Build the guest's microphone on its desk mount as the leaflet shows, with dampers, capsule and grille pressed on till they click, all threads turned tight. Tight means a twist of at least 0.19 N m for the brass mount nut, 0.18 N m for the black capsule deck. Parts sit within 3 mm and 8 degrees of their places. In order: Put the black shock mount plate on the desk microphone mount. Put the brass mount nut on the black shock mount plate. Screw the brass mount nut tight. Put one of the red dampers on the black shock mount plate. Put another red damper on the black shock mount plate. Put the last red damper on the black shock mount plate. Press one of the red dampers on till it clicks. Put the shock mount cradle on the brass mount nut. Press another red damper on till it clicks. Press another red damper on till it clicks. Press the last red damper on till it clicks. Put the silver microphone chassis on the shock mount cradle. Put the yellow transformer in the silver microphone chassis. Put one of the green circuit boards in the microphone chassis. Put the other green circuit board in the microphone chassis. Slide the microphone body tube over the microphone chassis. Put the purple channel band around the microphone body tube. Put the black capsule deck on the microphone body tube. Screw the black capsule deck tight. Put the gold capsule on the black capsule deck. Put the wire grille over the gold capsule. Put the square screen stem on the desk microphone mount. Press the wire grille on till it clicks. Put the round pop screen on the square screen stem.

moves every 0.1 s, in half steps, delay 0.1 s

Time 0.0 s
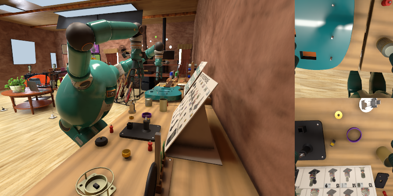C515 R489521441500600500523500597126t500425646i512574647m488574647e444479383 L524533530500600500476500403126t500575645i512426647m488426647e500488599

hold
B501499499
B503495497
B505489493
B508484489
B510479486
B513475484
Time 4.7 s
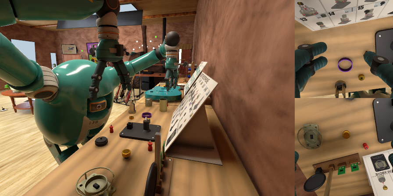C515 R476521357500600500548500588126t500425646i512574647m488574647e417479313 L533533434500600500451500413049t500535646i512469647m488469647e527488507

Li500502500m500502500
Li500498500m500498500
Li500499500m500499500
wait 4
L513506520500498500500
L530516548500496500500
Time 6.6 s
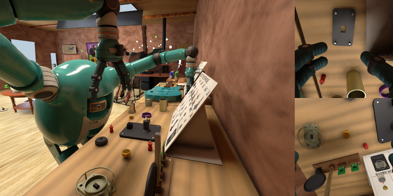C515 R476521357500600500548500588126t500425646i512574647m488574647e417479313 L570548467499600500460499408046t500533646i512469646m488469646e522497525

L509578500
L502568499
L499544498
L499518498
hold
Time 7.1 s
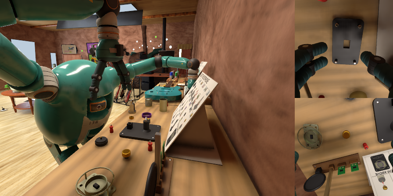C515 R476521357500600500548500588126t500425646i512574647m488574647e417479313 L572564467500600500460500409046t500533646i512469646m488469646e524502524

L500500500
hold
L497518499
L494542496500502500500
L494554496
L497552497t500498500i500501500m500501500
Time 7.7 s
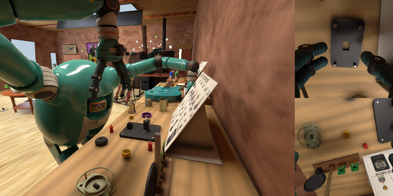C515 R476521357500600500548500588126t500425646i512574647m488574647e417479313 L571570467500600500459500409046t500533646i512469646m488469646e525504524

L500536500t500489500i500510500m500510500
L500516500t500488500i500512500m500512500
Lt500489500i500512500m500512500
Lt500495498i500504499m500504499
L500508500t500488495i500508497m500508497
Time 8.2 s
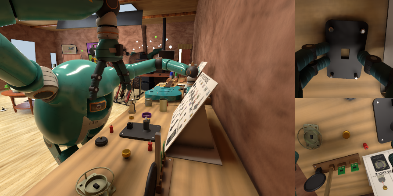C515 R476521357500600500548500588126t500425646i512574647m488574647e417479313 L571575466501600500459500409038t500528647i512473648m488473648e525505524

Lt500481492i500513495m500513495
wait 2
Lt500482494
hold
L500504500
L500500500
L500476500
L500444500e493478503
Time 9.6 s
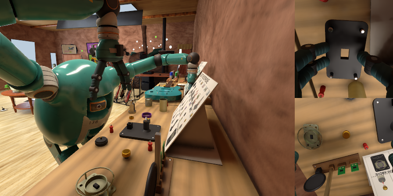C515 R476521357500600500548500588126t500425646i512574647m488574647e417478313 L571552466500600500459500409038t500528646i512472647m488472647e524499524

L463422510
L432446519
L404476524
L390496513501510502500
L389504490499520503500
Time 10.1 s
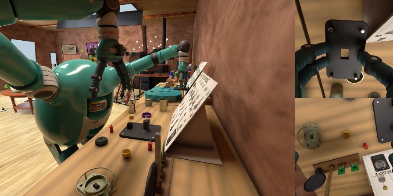C515 R476521357500600500548500588126t500425646i512574647m488574647e417478313 L554538470501600500458500409038t500528646i512472647m488472647e518496531

L401510454499534503500
L418516422501546502500e522484464
L434520402501552502500
L440518397498554501500
L442520397498554501500
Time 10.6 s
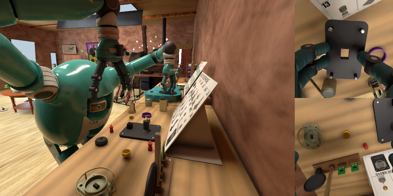C515 R476521357500600500548500588126t500425646i512574647m488574647e417479313 L532542453500600500428501431038t500528646i512472647m488472647e519494528

L443520398500554500500
L443518398500554500500e536486397
L444518396498554501500e529488391
L445518398498554501500e523496387
L443520398498554501500e516502386
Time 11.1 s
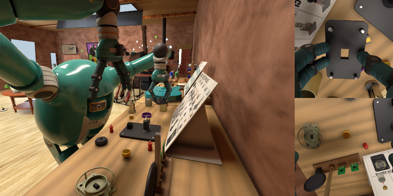C515 R476521357500600500548500588126t500425646i512574647m488574647e417479313 L516547423500600500402500480038t500528646i512472647m488472647e532491495

L444520400500552500500e506502384
L445518404500552500500
L454514420498544501500
L466510441498532501500
L481506467498518501500
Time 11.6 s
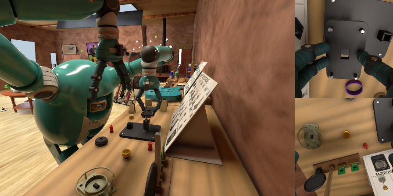C515 R476521357500600500548500588126t500425646i512574647m488574647e417479313 L503552400500600500402500522038t500528646i512472647m488472647e532493468

L493502488
L499500498
hold
hold
L498508501
L496518502499500498500
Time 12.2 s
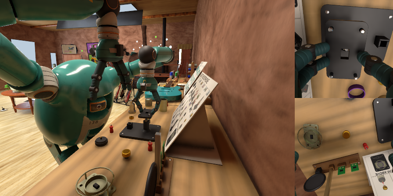C515 R476521357500600500548500588126t500425646i512574647m488574647e417479313 L502552398500600500403500525038t500528646i512472647m488472647e532493467

L496524502
L496522502499502498500
L496520502
L498518501
L500514500500496500500
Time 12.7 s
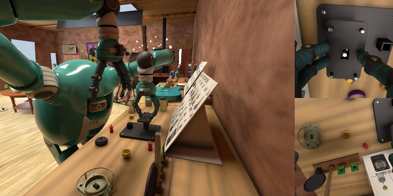C515 R476521357500600500548500588126t500425646i512574647m488574647e417479313 L501558398501600499403501526038t500528646i512472647m488472647e532496466

L503512501500490500500
L503508501e498494501
L500504500500496500500e497494499
hold
L500500500
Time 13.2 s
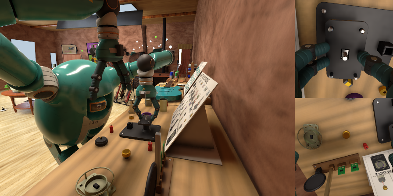C515 R476521357500600500548500588126t500425646i512574647m488574647e417479313 L501560398501600499402501521038t500528646i512472647m488472647e532496466

hold
Lt500485495i500511497m500511497
Lt500495498i500504499m500504499
Lt500504500i500497500m500497500
Lt500507500i500495500m500495500
Lt500508500i500494500m500494500
Lt500505500i500496500m500496500
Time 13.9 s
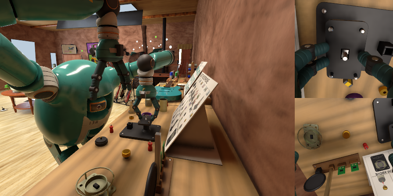C515 R476521357500600500548500588126t500425646i512574647m488574647e417479313 L501560398501600499402501521045t500532645i512470647m488469646e532496466

Lt500501500
Rt500501500i500499500m500499500
R501512522500490500500t500510500i500490500m500490500 L501480502
R502528549500474500500t500512500i500488500m500488500 L502450504
R505542576500460500500t500511500i500489500m500489500 L510432513500498500500
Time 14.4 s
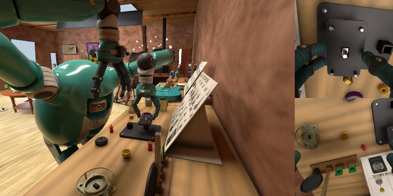C515 R476524362500600500540500592115t500433646i512565647m488565647e420479314 L502555399501600499402501521050t500534645i512467647m488467646e532494467

R507552595500450500500t500508499i500490499m500490499e563492525 L519432529500494500500t500499500i500502500m500501500
R507558606500444500500t500506500i500489500m500489500e576492535 L535446555502488499500t500490500i500510500m500510500
R508560608500444500500t500506500i500489500m500489500e586498541 L550464579502484499500t500488500i500512500m500512500
R508560608500444500500t500506500i500488500m500488500e591506548 L560482594502482499500t500495500i500504500m500504500
R507560606502444499500t500507500i500489500m500489500e593510558 L566492602501482497500t500495499i500505499m500504499
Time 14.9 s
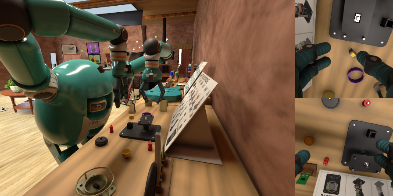C515 R477539389500600499491501600089t500444646i512549647m488549647e441478324 L512543415502600500400502510031t500525645i512476647m488476646e532489486

R505558607503444501500t500508500i500489500m500489500e591514565 L567498604501480497500t500497500i500503500m500504500
R505558607501444502500t500508500i500488500m500488500e592520576 L567500604501480497500t500493498i500505499m500505499
R507560606500442500500t500509500i500488500m500488500e589526584 L566502602502480499500t500500501i500500501m500500501
R507560606502444499500t500509500i500488500m500488500e580530589 L566500602502480499500t500498500i500502500m500501500
R507558606502444499500t500509500i500494500m500494500e571534593 L566500602501480497500t500493498i500506498m500506498
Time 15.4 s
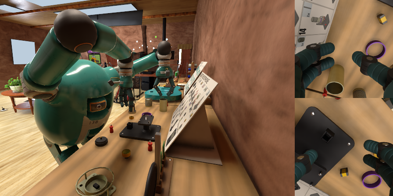C515 R478555418500600499442500582060t500456646i512532647m488532647e465484346 L529543443503600501400503491026t500521645i512479647m488478646e526493516

R507558602502446499500t500511500i500494500m500494500e561538596 L567500604501482497500t500500501i500501500m500501500
R505548587502454499500t500512500i500495500m500495500 L567500604501480497500t500502501
R505536566502466499500t500512500 L568500601501480497500
R503522538502480499500t500507498i500493498m500493498 L574506594503482497500
R502508514500492500500t500502500i500499500m500499500 L583512586502482495500
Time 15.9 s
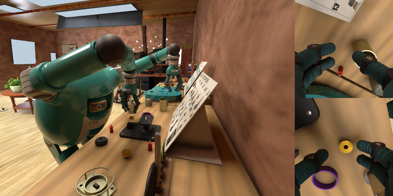C515 R479566439500600500417500555036t500472646i512525647m488525647e475492366 L547543470505600502404505474024t500521646i512480646m488480646e514498536

Rt500502500 L593524564500482496500
L603534540501486497500
L609544509501490497500e537504460
Ri500501500m500501500 L608552482e549504442
L603554462501498497500
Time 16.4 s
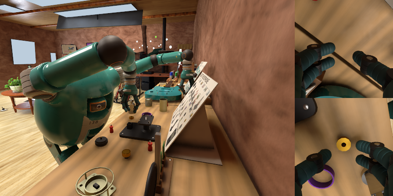C515 R479566439500600500416500555034t500473646i512525647m488525647e476492366 L571551480506600502407506463024t500521646i512480647m488479646e516500534

L597556451
L581548452
L563538459
R498500501 L536522473
L514508487
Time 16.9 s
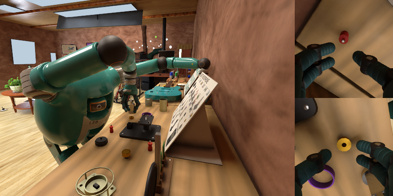C515 R479566439500600500416500555035t500474646i512525647m488525647e476492366 L593564469506600503408506462024t500521646i512480647m488479646e531505513

hold
hold
R503522501
R504544500
R504550500
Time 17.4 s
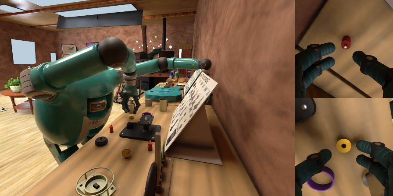C515 R479571439499600500416500555035t500474646i512525647m488525647e477495367 L593564469506600503408507462024t500521646i512480647m488479646e531505513

R503540501t500504500i500495500m500495500
R500524500t500512500i500488500m500488500
R500510500t500512500i500488500m500488500
Rt500503499i500497499m500497499
Rt500505498i500496498m500496498
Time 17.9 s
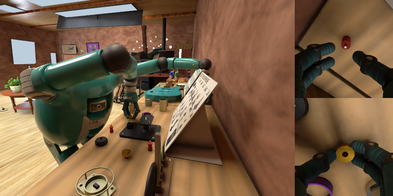C515 R480576439500600500416500555019t500482646i512517647m488517647e478498367 L593564469506600503408507462024t500521646i512480647m488479646e531505513

Rt500508496i500494497m500494497
hold
Ri500494498
R499496498
R502474495500496500500e492480492
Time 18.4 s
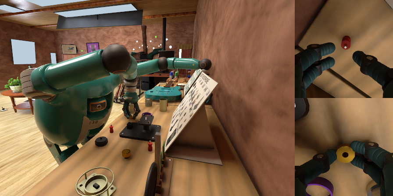C515 R480576439500600500416500555017t500483645i512517646m488517646e478498367 L593564469506600503408507462024t500521646i512480647m488479646e531505513

R506448489502490499500e487470484
R515432469500476500500e481470460
R526428449500460500500e476476445
R536428432500448500500
R541430423500440500500
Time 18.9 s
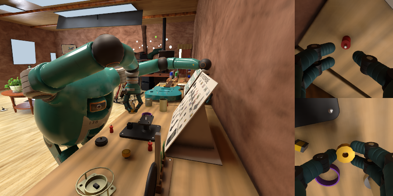C515 R485560429500600500405500530017t500483645i512517646m488517646e472491356 L593564469506600503408507462024t500521646i512480647m488479646e531505513

R545446413500432500500
R547466408500426500500e470514432
R547488408498426501500
R545504413498430501500
R536512432500444500500
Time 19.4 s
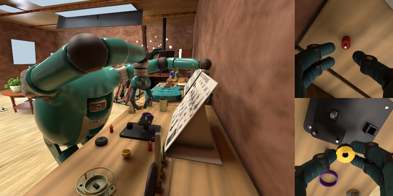C515 R498552405500600500406500467017t500483645i512517646m488517646e465497338 L593564469506600503408507462024t500521646i512480647m488479646e531505513

R525510452500462500500
R513506475499480498500
hold
hold
R501500502498500501500
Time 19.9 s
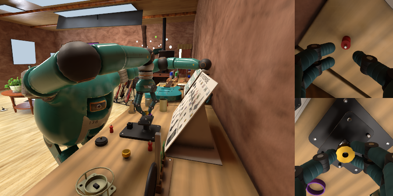C515 R501554399500600501413500450017t500483645i512517646m488517646e464500334 L593564469506600503408507462024t500521646i512480647m488479646e531505513

R500500500
R502502499
R504508500499500498500
R504512500497500499500
R500514500
